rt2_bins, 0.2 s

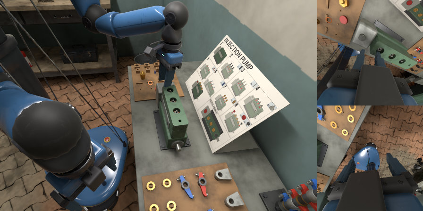R 333 -360 182, 0 0 -100, -50 -87 0, 94. L 480 24 187, -8 -9 -99, 54 -84 4, 33. Base. Camera 476 -474 590, -2 67 -74, 100 7 3

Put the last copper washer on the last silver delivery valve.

0 128 128 128 128 128 128 0 124 138 128 124 124 101 166 128 128 128
